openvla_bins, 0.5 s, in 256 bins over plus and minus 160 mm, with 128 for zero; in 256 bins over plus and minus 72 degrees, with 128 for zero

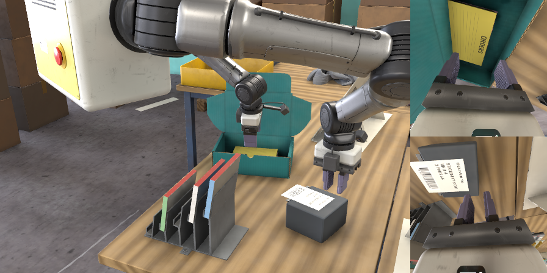R 311 114 1077, 4 92 39, 80 20 -56, 22. L 152 -4 1448, 9 79 60, -22 60 -76, 72. Base. Camera 1535, -3 -92 -40

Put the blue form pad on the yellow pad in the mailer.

128 128 128 128 128 128 61 114 127 88 127 113 121 86 128 128 128
